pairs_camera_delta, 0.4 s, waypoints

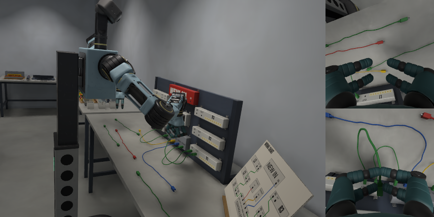R 66 163 1249, -6 97 25, -60 -24 76, 0, tips 19 -4 107, 19 6 108, -19 11 107, -19 -11 108. L -315 5 1709, -7 97 22, -15 -23 96, 24, tips 19 20 109, 19 -20 109, -19 -20 109, -19 20 109. Base. Camera 589, 9 -97 -22

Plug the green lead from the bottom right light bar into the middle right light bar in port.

R: position x=+46 y=-13 z=+22 rotation rx=-0.7 ry=+10.9 rz=+1.9 thumb thumb_x=+0 thumb_y=+13 thumb_z=-13 index index_x=+0 index_y=-20 index_z=-22 middle middle_x=+0 middle_y=-20 middle_z=-20 ring ring_x=+0 ring_y=+20 ring_z=-20 | L: position x=+0 y=+0 z=+0 grip=-1 thumb thumb_x=+0 thumb_y=+0 thumb_z=+0 index index_x=+0 index_y=+0 index_z=+0 middle middle_x=+0 middle_y=-1 middle_z=+0 ring ring_x=+0 ring_y=+1 ring_z=+0 | base forward=+0 left=+0 turn_left=+0.0
